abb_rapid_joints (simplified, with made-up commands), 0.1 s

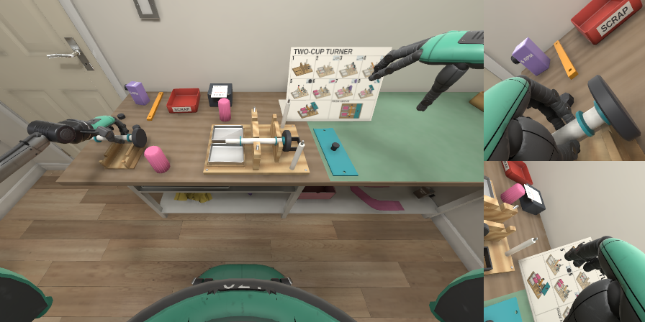R joints 20 59 22 119 81 -81 -27, 470 -348 313, 41 -6 -91, 68 69 26, 96, tips 15 -12 123, 21 106 124, 4 106 125, -13 107 122, -28 104 102. L joints 23 66 -21 87 59 -35 10, 585 463 61, 26 0 -97, -97 0 -26, 15, tips 15 -32 124, 23 -62 125, 6 -62 125, -9 -40 58, -21 -40 53. Torso joints 268. Base. Head 0 46. Camera 123 0 495, 62 0 -78, 0 -100 0
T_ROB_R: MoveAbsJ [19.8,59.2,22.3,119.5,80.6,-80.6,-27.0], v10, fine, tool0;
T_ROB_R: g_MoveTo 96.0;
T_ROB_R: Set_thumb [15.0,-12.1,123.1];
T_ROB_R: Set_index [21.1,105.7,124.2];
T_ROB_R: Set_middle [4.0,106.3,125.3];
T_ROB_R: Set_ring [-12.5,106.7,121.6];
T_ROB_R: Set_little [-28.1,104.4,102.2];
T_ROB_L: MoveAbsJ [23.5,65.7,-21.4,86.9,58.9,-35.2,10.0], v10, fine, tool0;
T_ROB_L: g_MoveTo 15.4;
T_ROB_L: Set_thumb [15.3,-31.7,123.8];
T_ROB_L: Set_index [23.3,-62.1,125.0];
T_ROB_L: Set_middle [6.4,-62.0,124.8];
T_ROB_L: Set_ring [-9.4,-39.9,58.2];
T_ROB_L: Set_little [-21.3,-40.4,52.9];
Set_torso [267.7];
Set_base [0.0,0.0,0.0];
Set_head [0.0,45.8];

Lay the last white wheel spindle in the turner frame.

T_ROB_R: MoveAbsJ [19.8,59.1,22.4,119.5,80.6,-80.6,-27.1], v10, fine, tool0;
T_ROB_R: Set_thumb [14.9,-12.0,123.1];
T_ROB_R: Set_ring [-12.6,106.7,121.6];
T_ROB_L: MoveAbsJ [24.8,66.9,-20.5,90.7,57.3,-39.1,13.5], v200, fine, tool0;
T_ROB_L: g_MoveTo 0.6;
T_ROB_L: Set_thumb [17.4,-49.2,118.1];
T_ROB_L: Set_index [22.7,-53.4,122.4];
T_ROB_L: Set_middle [5.9,-53.6,121.6];
T_ROB_L: Set_ring [-10.4,-40.9,57.2];
T_ROB_L: Set_little [-21.3,-41.4,50.9];
Set_base [-0.1,0.0,0.0];
